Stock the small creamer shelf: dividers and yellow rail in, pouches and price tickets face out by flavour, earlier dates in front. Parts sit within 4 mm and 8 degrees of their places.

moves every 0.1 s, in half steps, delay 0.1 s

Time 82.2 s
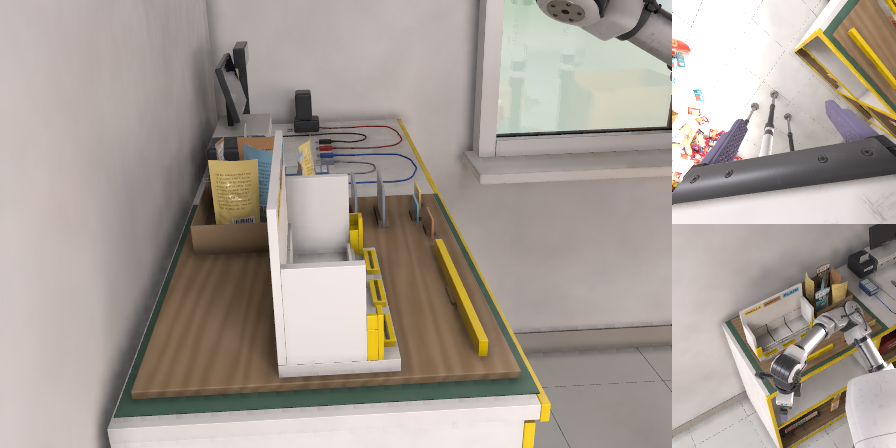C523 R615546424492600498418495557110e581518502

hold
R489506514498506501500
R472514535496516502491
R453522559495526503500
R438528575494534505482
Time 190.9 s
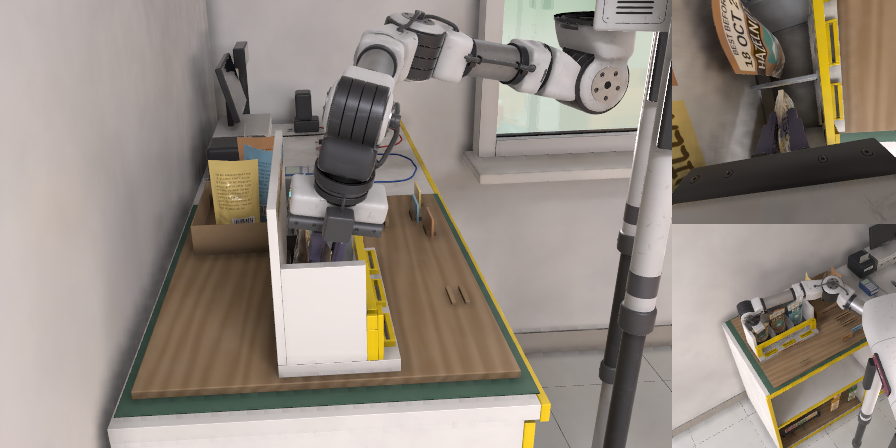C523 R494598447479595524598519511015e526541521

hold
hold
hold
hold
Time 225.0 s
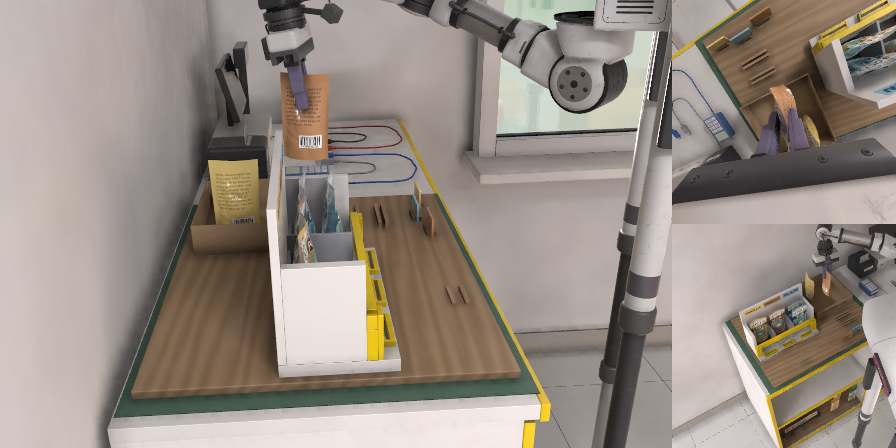C523 R486566538516599497479500402013e539526603

R544462400500556500500e491476467
R539466398500558500500e480494461
R532470397498558501500e472504454
R526470395498558501500e470504445
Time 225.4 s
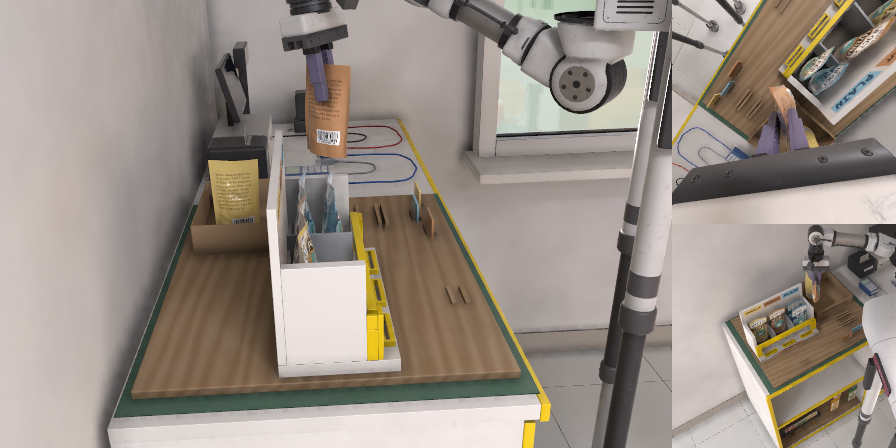C523 R497558515513599490438500421013e536522594

R520472391500558500500e467504434
R514478388500556500500e465508424
R505486387498554501500e468506418
R498496391498552501500e477500416
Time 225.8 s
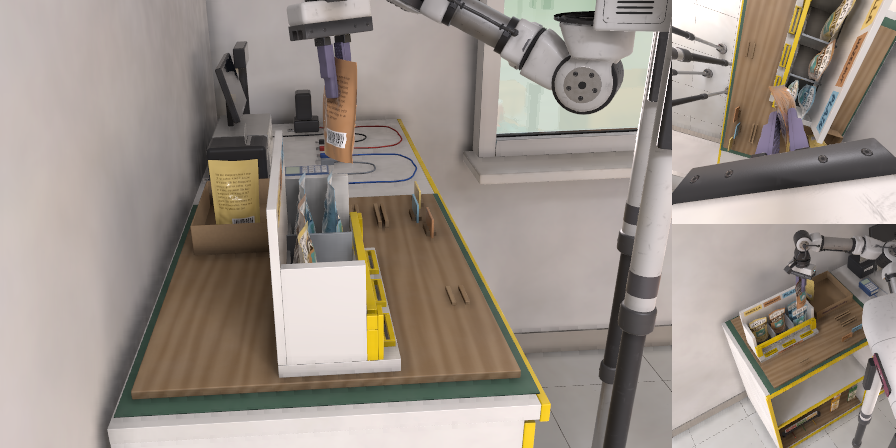C523 R501553495509599486415500448013e530522583

R491514400500548500500e476514421
R485536416500540500500e478524433
R486564447498530501500
R491582476498520501500
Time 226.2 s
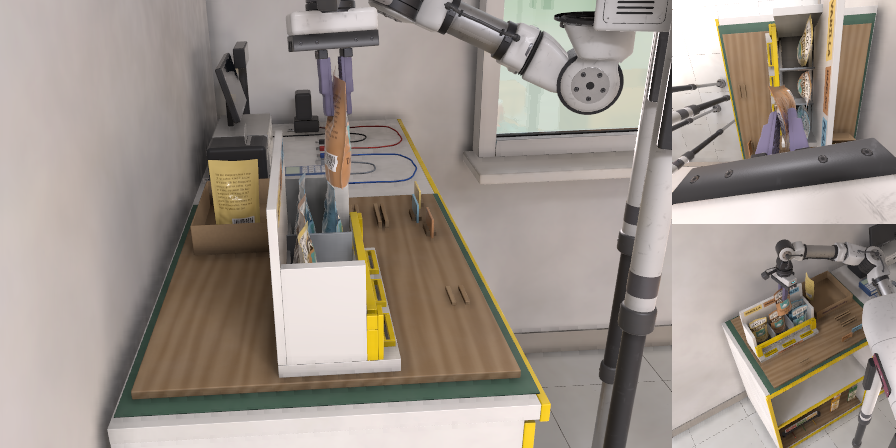C523 R499556474504599483402500479013e525525566

R497590495498510501500
R500590500
R500592500
R498588501
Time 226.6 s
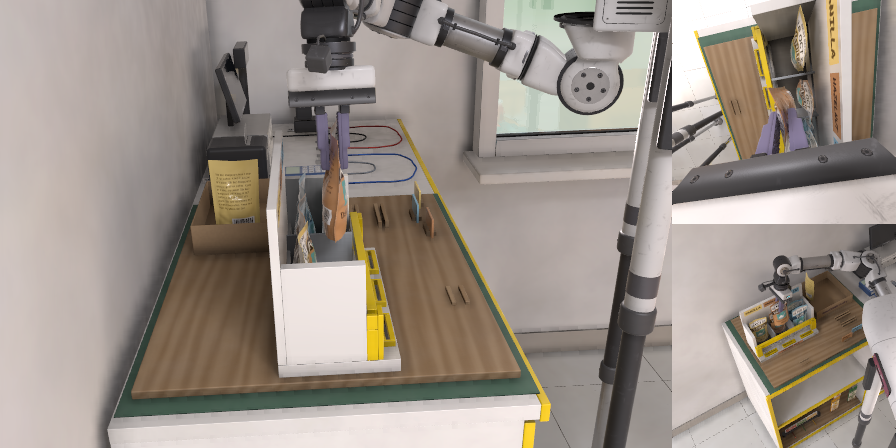C523 R498573471502598482401500489013e522532567

R499578503
R501560502
R502534499
hold
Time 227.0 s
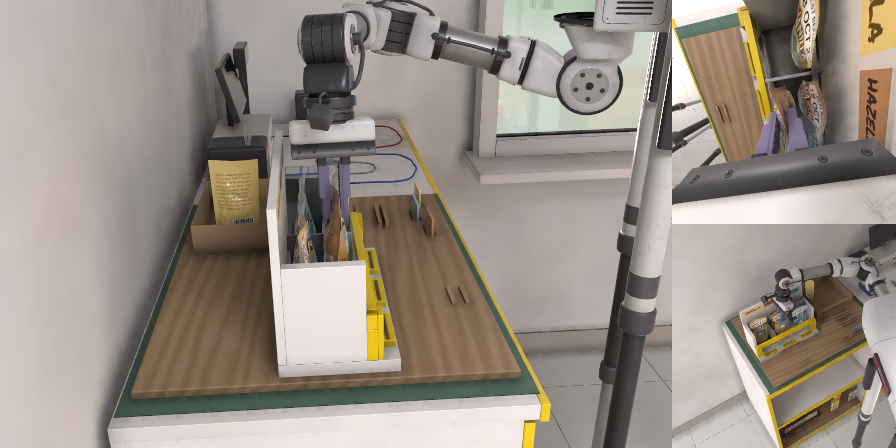C523 R498590471502598482401500489013e520540569

hold
hold
hold
hold
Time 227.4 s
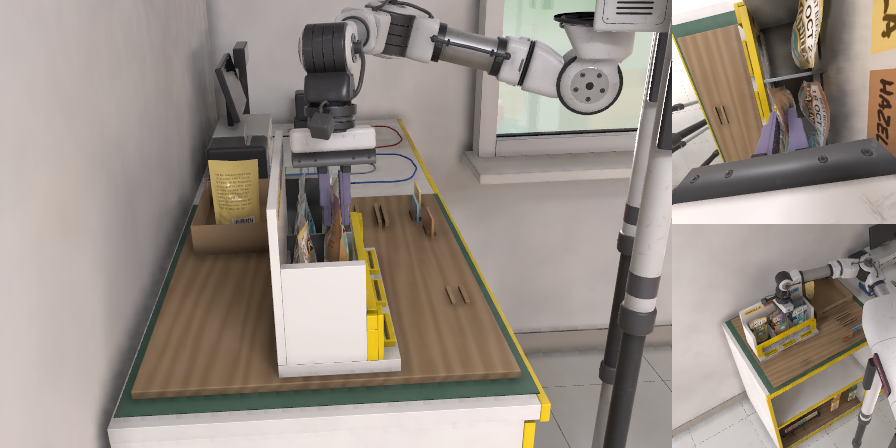C523 R498591471502598482401500489012e520540569

hold
hold
hold
hold
hold
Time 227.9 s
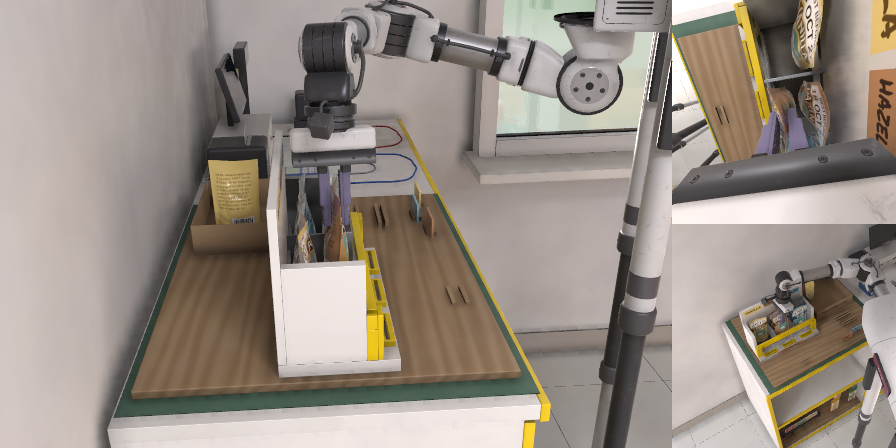C523 R498591471502598482401500488012e520540569

R500502500
R500514500498500501500
R502526499496500500500
R502530499496500500500
R500526500496500500500
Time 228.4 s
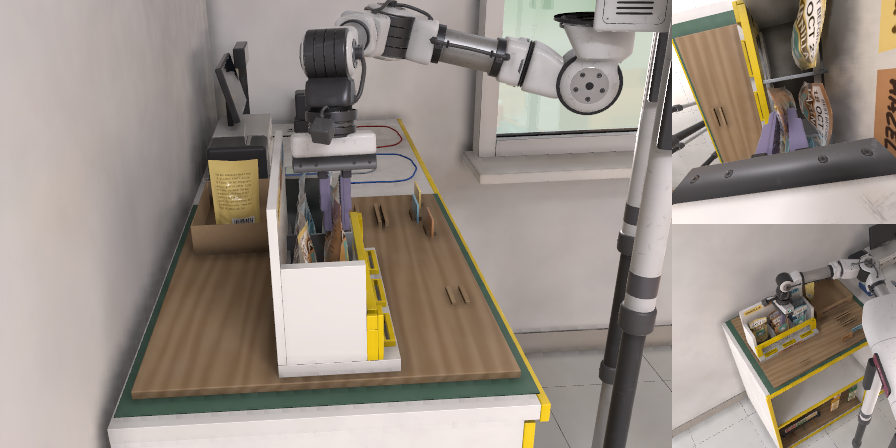C523 R498594470502598481401500488012e520542570

R500516500
hold
hold
hold
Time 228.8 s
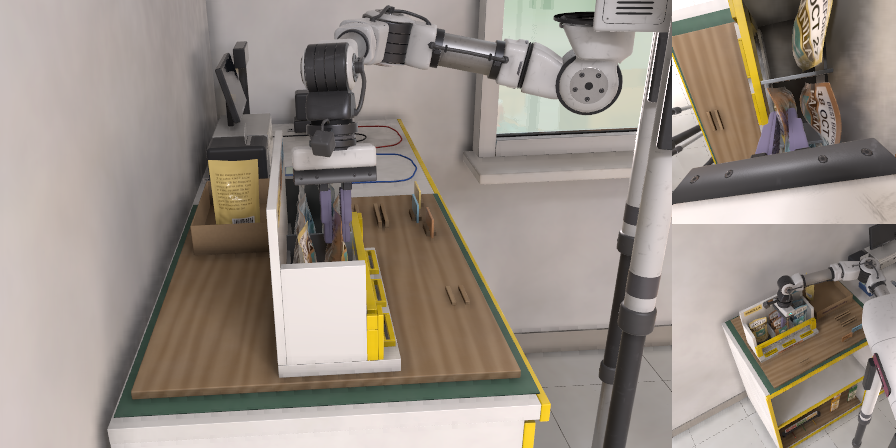C523 R498598470502598479401499488012e520544571

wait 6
R500500500500500500514
hold
hold
hold
hold
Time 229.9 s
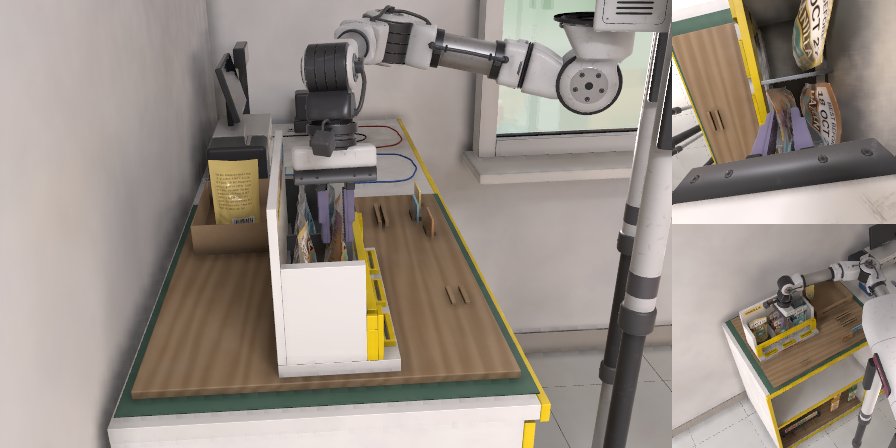C523 R498598470502598479401499488026e520544571

hold
hold
hold
hold
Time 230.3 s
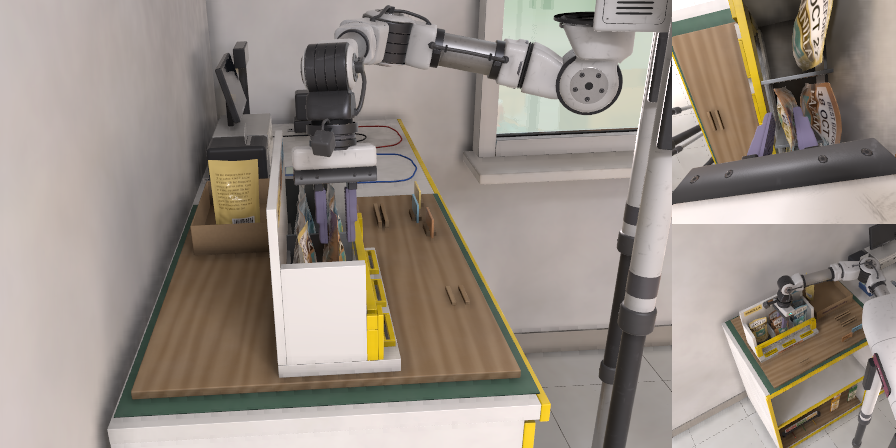C523 R498598470502598479401499488026e520544571

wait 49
R500478500
R498456501
R497440499
R498436501
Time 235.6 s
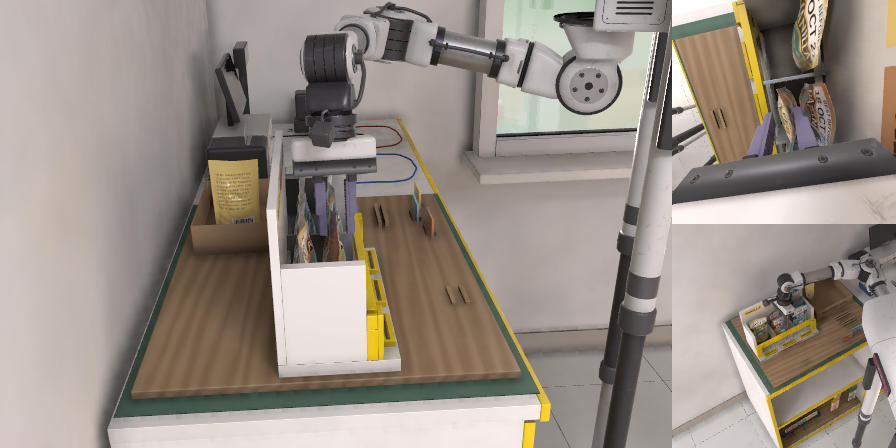C523 R498593470502598479401499488026e520542571

R496424506504492498500
R492416517508484498503
R484410536513470499500
R477412555516460497500
